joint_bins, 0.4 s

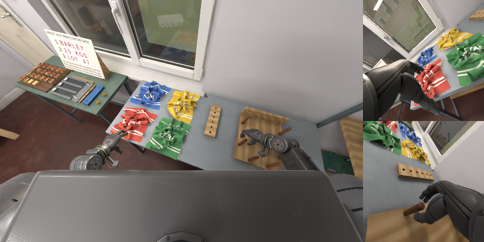R joints -32 42 10 109 59 -45 -28, 341 -360 112, 0 0 -100, 90 43 0, 34, tips 12 16 104, 20 62 105, 5 62 105, -8 34 55, -18 33 49. L joints -44 17 18 132 35 -43 -14, 307 297 167, 21 -3 -98, -97 13 -21, 81, tips 13 11 103, 20 -89 104, 5 -90 105, -8 -33 56, -18 -33 50. Torso joints 850. Base. Head 0 62. Camera 115 -1 762, 47 0 -88, 0 -100 0

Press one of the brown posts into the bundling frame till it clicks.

119 135 144 148 130 116 142 106 128 128 128 128 128 128 128 128 128 128 128 128 128 128 129 128 128 128 128 128 128 128 255 128 128 128 128 128 128 128 128 128 128 128 128 128 128 128 128 128 128 128 128 128
